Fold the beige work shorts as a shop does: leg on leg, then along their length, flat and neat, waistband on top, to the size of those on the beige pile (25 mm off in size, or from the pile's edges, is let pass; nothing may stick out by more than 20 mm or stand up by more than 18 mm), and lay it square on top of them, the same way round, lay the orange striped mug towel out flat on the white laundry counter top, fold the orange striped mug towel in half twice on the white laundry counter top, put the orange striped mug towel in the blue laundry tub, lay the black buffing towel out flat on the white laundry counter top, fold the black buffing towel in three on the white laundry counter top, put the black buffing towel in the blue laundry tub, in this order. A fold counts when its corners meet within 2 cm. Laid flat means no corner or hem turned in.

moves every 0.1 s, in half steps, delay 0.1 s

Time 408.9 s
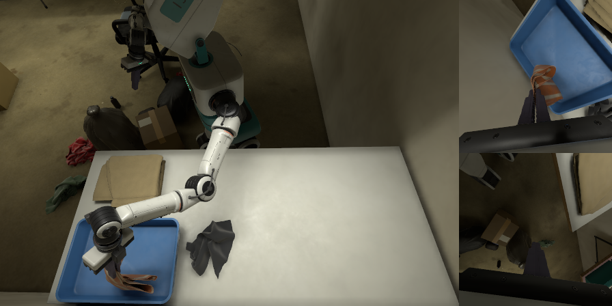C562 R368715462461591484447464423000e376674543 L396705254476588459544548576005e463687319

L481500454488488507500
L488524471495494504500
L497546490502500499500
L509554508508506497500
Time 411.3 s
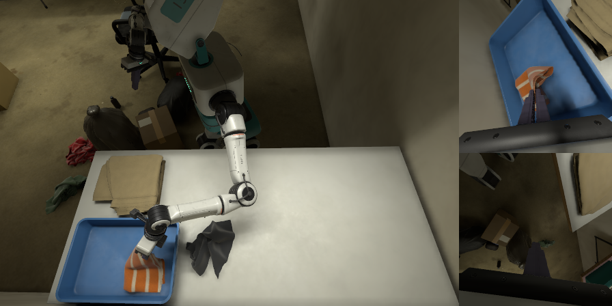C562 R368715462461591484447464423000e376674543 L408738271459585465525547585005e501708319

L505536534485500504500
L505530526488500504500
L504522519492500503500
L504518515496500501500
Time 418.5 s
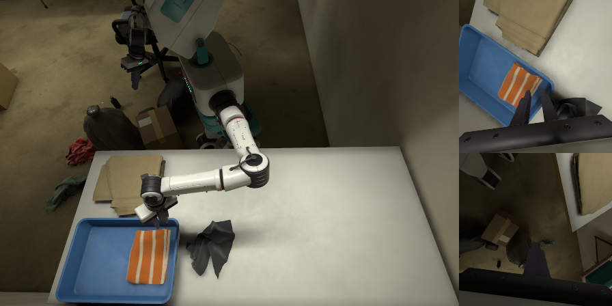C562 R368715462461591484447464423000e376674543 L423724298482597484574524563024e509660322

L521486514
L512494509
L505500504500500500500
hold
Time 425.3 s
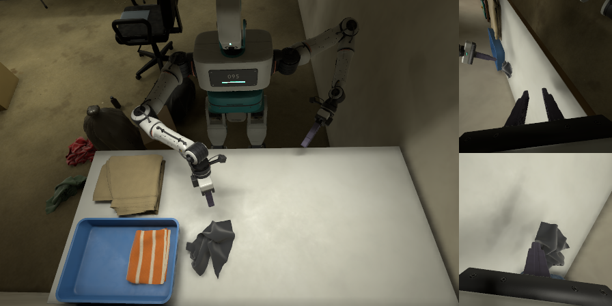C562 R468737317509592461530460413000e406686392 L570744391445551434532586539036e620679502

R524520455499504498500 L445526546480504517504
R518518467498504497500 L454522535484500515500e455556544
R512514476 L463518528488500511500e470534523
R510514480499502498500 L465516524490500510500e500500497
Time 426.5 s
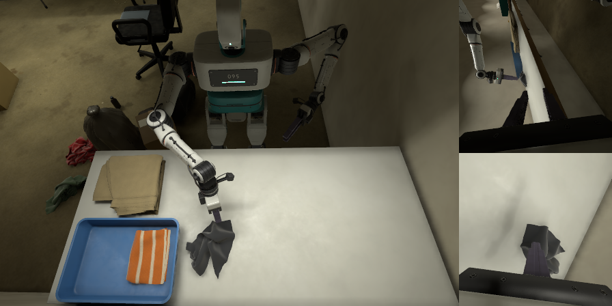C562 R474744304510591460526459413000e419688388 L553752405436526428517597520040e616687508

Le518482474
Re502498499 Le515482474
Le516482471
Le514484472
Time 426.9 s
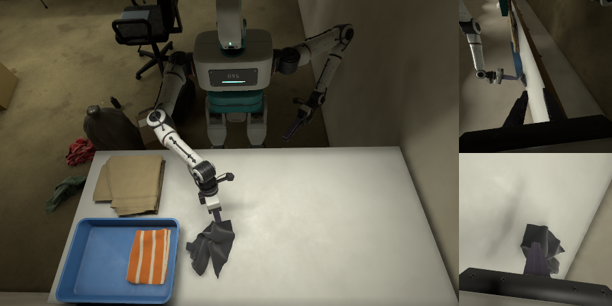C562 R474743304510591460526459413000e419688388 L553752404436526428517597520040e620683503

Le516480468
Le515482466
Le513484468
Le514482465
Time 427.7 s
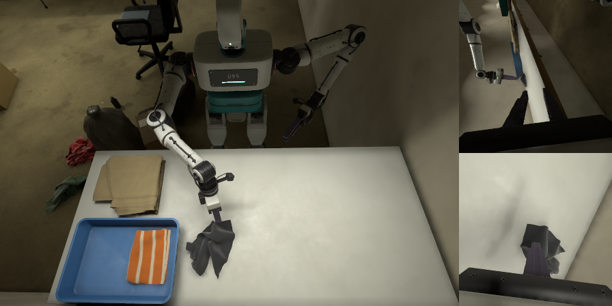C562 R474744304510591460526459413000e419688388 L553752404436526428517597520040e626675488

Le508488467
Le506490465
Le505492466
Le504492469
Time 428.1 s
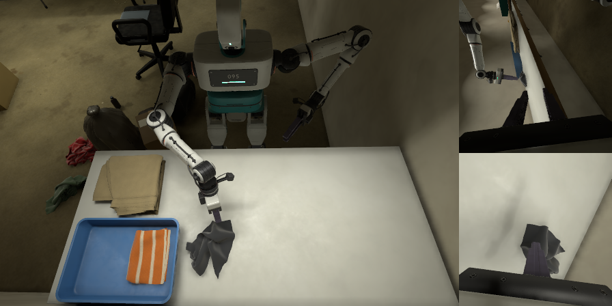C562 R474743304510591460526459413000e419688388 L553752404436526428517597520040e628672480

Le503494470
Le503494470
Le502492473
L500500500500500500503e502492473
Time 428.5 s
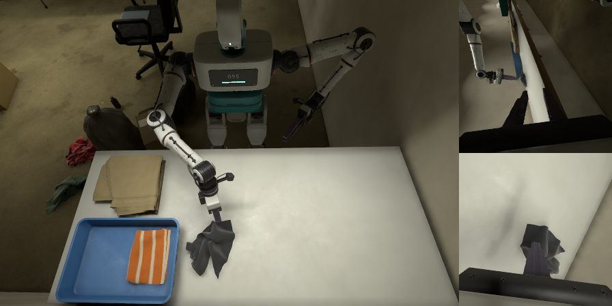C562 R474743304510591460526459413000e419688388 L553752404436526428517597520040e629670473

R502508493 L482510509494498505500e508532464
R508522484500502497500 L454522522485498514500e514586455
R510540480 L433532527482494516500
R508548481496502498500 L426534525484488512500
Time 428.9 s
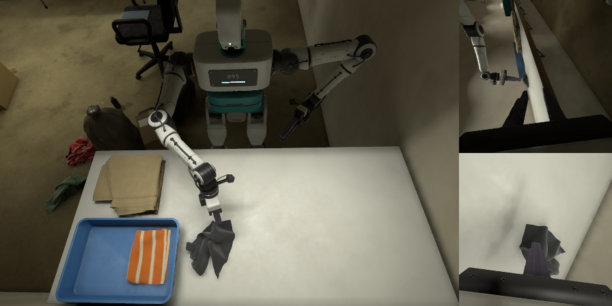C562 R475746302510591460525459412000e421689388 L548754407436519426512598514043e630678465

R505546486 L432530519489488508500
R501538492 L444524512492492506500
R500524497 L465514506495496504500
R500510500 L485506504498498501500
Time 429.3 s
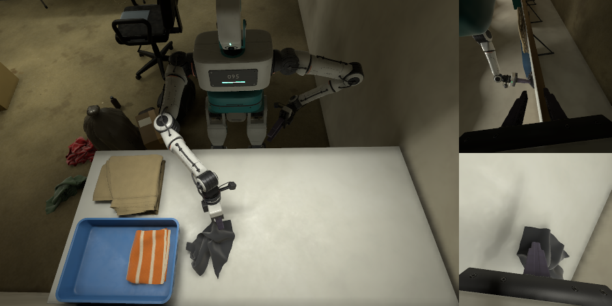C562 R476756299511590459524457413000e425694388 L534761411441506419504600505043e628705459

hold
R500500500
hold
hold
hold
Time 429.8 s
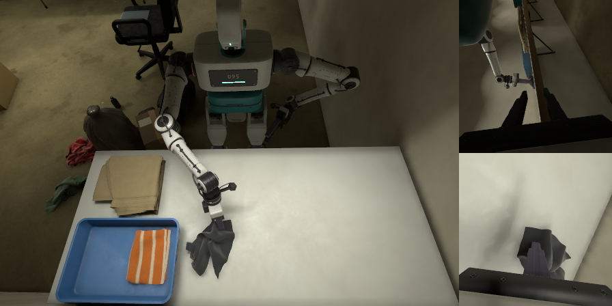C562 R476757299511590459524457413000e425695388 L532762412442505419503600504043e627708459

hold
L500500497
hold
L500500500
hold
R500502500
R500508500
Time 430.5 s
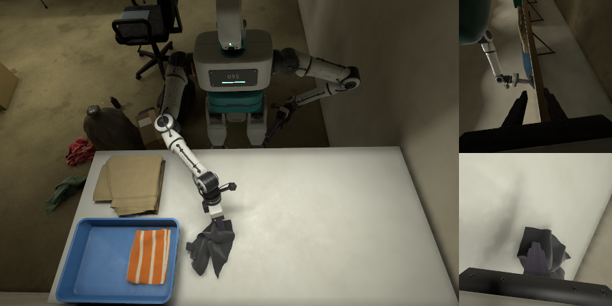C562 R476757299511590459524457413000e425695388 L532761411442505419503600504043e627708459

R500514500
R500512500
R500508500
R500504500
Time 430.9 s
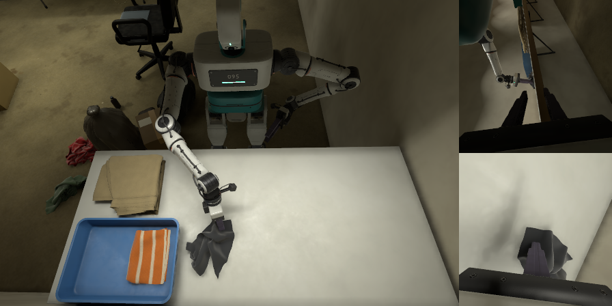C562 R476759299511590459524457413000e425696388 L532761411442505419503600504043e627708459

R500502500
R500502500
hold
R500502500
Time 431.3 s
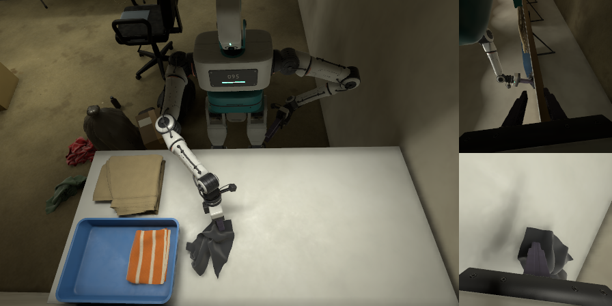C562 R476760299511590459524457413000e425696388 L532761411442505419503600504043e627708459

R501504502
R505504514503498500500
R512502529506498501500
R520502543508498501500
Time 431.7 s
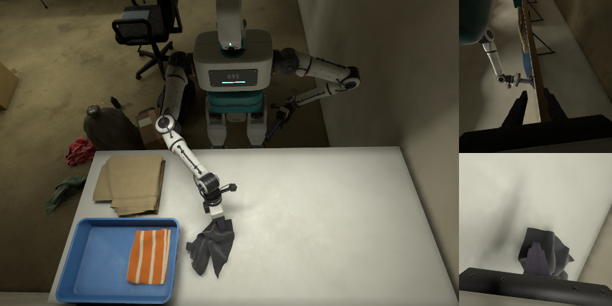C562 R477760300511590459524457413000e425697388 L532762411442505419503600504043e627708459

R525506554512496503500
R526508558514496502500
R525508561514496502500
R525508561515496504500
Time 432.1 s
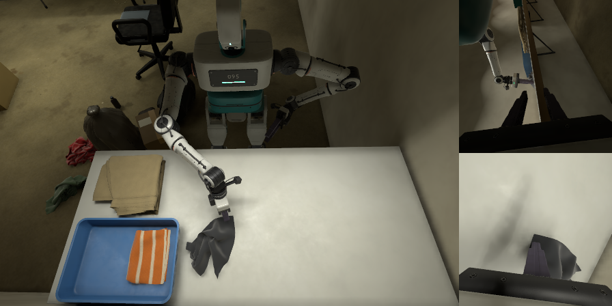C562 R482761311511594467527465410000e423697389 L532761411442505419503600504043e627708459

R525508561515496504500
R527504560515496504500
R527502560514496505500
R527500557512496503500
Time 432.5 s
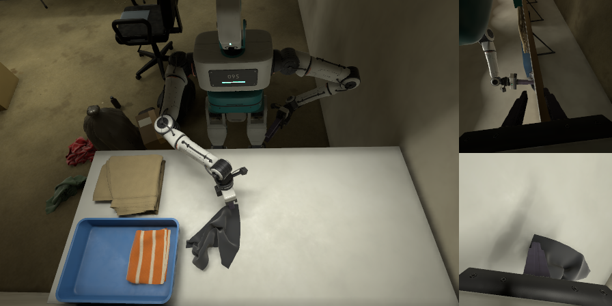C562 R488761324509597476531475408000e424697389 L532762411442505419503600504043e627708459

R526500558512496503500
R526498558512496503500
R526498555510496503500
R526498555510496503500
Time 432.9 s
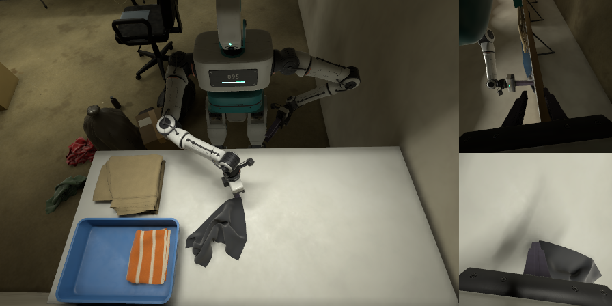C562 R494761337507599485534484407000e426698388 L532761411442505419503600504043e627708459

R527498557510496503500
R525498556507496502500
R525500556504496502500
R525502556504496502500
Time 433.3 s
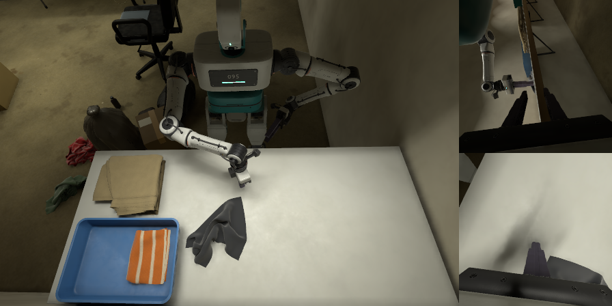C562 R500761350505599491537490408000e429699388 L532761411442505419503600504043e627708459

R525504556504496502500
R525504556504496502500
R523502558
R523504558503498500500
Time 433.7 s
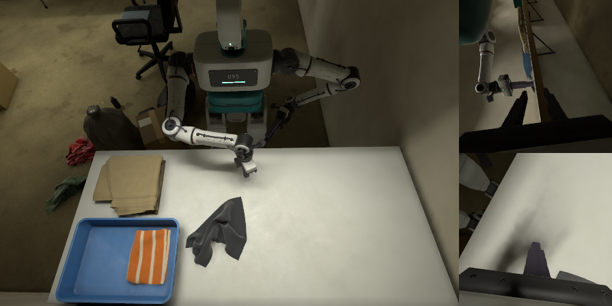C562 R505761362504600493540492409000e431701389 L532761411442505419503600504043e627708459

R525506556503496500500
R525504556504496502500
R523498555503496500500
R525494554503496500500
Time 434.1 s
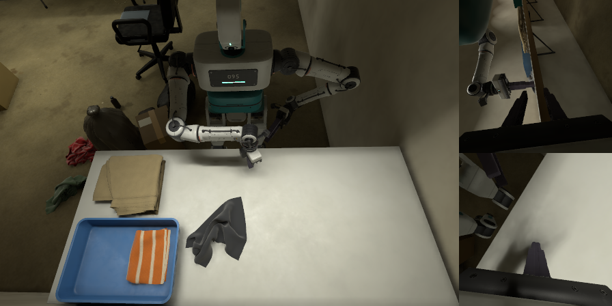C562 R511762375503600495542494409000e435703389 L532761411442505419503600504043e627708459

R525494554503496500500
R526498555502496499500
R522502553
R518504544500498500500
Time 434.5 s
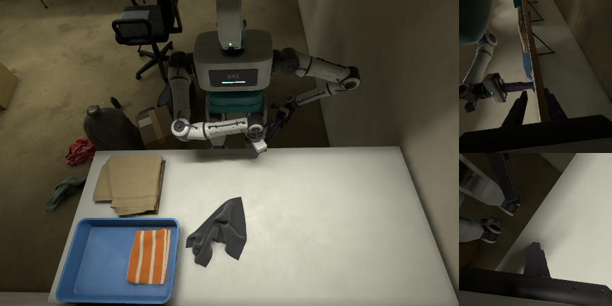C562 R517761387504600496545495411000e440704390 L532761411442505419503600504043e627708459

R513506530
R506502515
R501500504
hold
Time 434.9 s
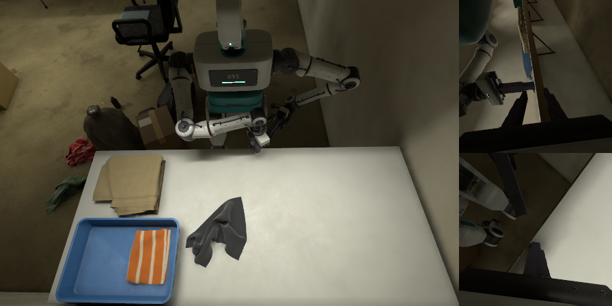C562 R519762394504600496545495411000e443705391 L532761411442505419503600504043e627708459

hold
R498488494496500498500
R496474488490500497500
R490460477484502495500
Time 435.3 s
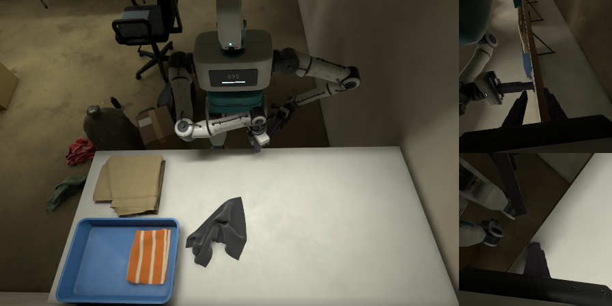C562 R519761393504600495545494411000e442705390 L532762411442505419503600504043e627708459

R486454468480504493500
R483458460484504495500
R480468453489504496500
R475476444
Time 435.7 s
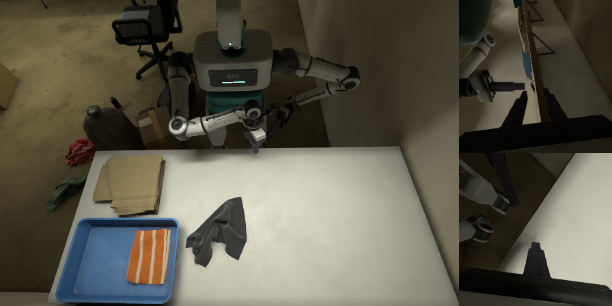C562 R516751386509598481542479412000e438700389 L532761411442505419503600504043e627708459

R471480434
R468482424500502500500
R465484416
R463486410500502500500
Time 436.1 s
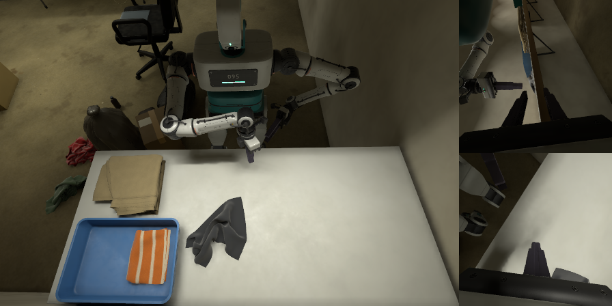C562 R510747373509598480541478412000e430697388 L532761411442505419503600504043e627708459

R461488407
R462492409499502498500
R461496412
R460500413498502501500
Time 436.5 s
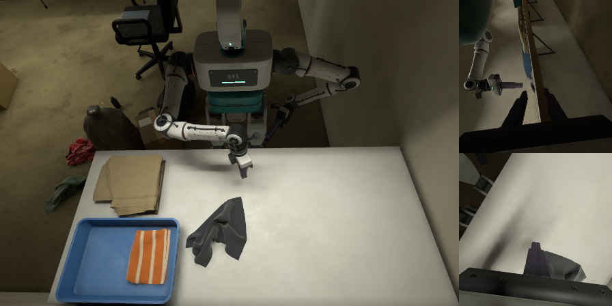C562 R500744350510598481540479411000e425694388 L532761411442505419503600504043e627708459

R461506414
R461518417
R461530422
R475542439e507508502
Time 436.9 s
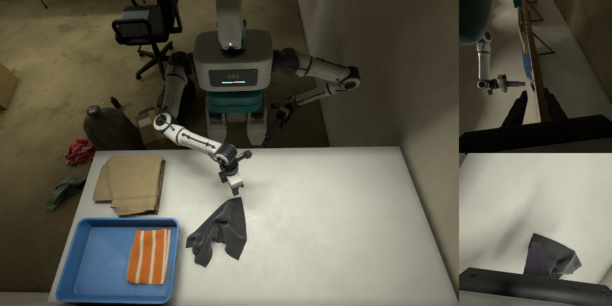C562 R491747331509598481539479411000e425693388 L532761411442505419503600504043e627708459

R489552458e511510502
R498554477e508518504
R503550490e510524503
R503530498
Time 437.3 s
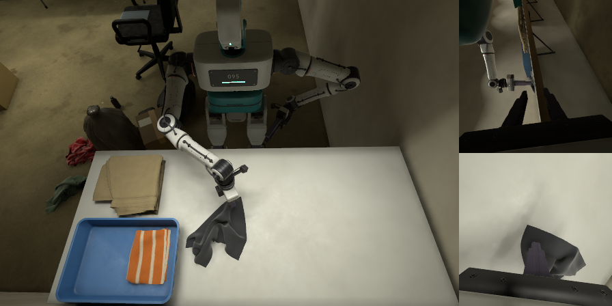C562 R488758323509598481539479411000e427696388 L532762411442505419503600504043e627708459

hold
hold
hold
R500502500
R500508500
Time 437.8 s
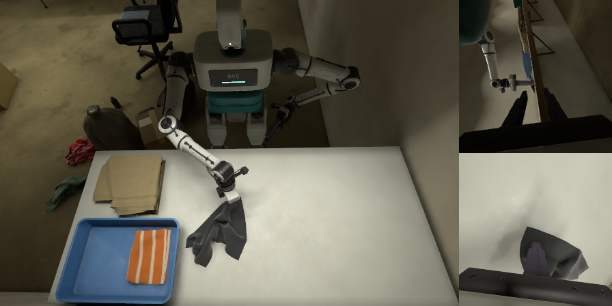C562 R489760323509598480539478411000e428698388 L532761411442505419503600504043e627708459

R500514500
R500512500
R500512500
hold
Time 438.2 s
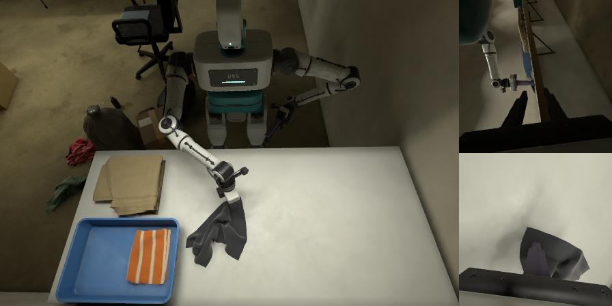C562 R489761323509598480539478411000e428698388 L532761411442505419503600504043e627708459

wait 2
R501512502
R503512508
R508512517
R513512530
R514512539502498499500
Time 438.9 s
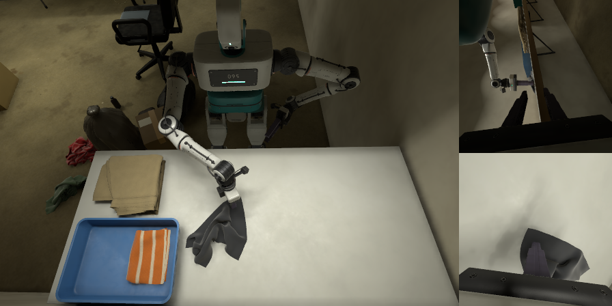C562 R489761324509597479539477411000e428699389 L532761411442505419503600504043e627708458

R517512542
R517512542503498500500
R517512542
R517512542501498502500
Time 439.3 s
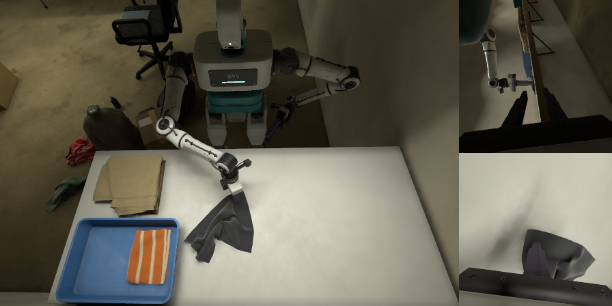C562 R493761332510597479540477411000e425700389 L532761411442505419503600504043e627708459

R517512542
R517512542504498502500
R517512542
R518512544503498500500
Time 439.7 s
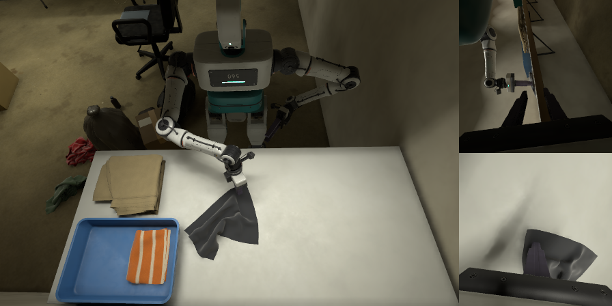C562 R496761340509597478541477412000e424701389 L532761411442505419503600504043e627708459

R518512544503496500500
R517512542
R517512542
R516512545503498500500
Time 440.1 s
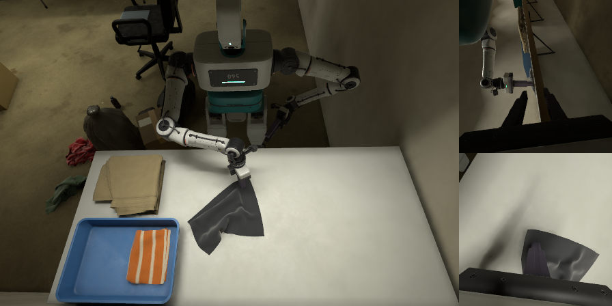C562 R500761348510597479542477413000e424703390 L532761411442505419503600504043e627708459

R516512545
R517510542501498502500
R517510542
R517512542504498502500
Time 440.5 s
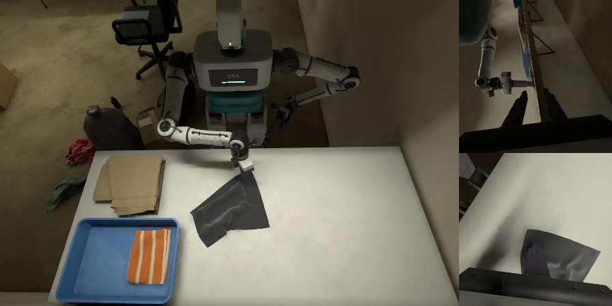C562 R504761357510597478543476413000e425704390 L532761411442505419503600504043e627708459

R517512542504496502500
R518510544
R516510545
R517512542
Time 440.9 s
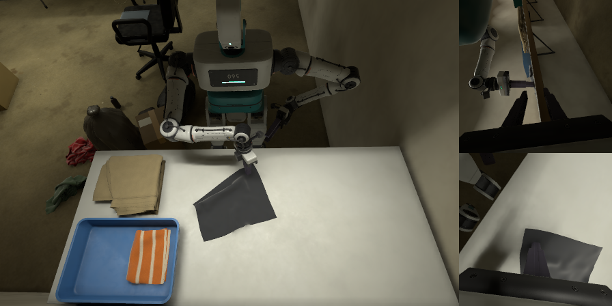C562 R507761365509597479545477414000e427705390 L532761411442505419503600504043e627708459

R517512542501498502500
R515512544
R515512544503498500500
R517510542503496500500
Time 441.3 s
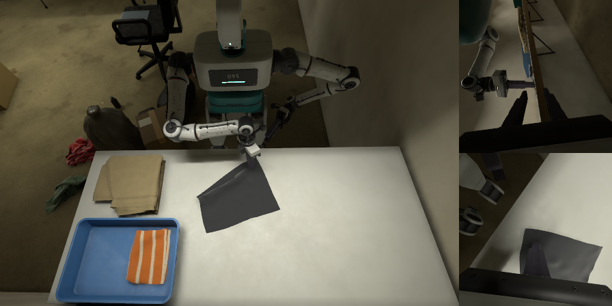C562 R511761373509597479545477414000e430706390 L532761411442505419503600504043e627708459

R517510542
R517510542
R517512542501498502500
R517510542
